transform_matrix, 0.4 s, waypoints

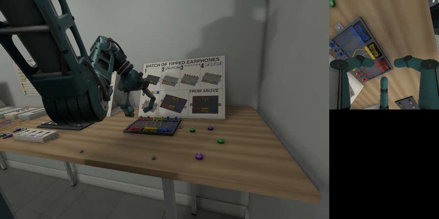R 203 368 85, 0 0 -100, -100 4 0, 50, tips 0 -33 138, 29 17 138, -28 16 138. Base. Camera 195 -172 255, 20 93 -30, 97 -24 -10
matrix: -0.038 -0.999 -0.002 0.203 -0.999 0.038 0.002 0.368 -0.002 0.002 -1.000 0.085; gripper: 0.050; thumb: 0.000 -0.033 0.138; index: 0.029 0.017 0.138; middle: -0.028 0.016 0.138
base: 0.000 0.000 0.000

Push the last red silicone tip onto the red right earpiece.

matrix: -0.046 -0.997 -0.064 0.192 -0.994 0.052 -0.093 0.393 0.096 0.059 -0.994 0.049; gripper: 0.032; thumb: 0.000 -0.023 0.137; index: 0.020 0.011 0.137; middle: -0.020 0.011 0.137
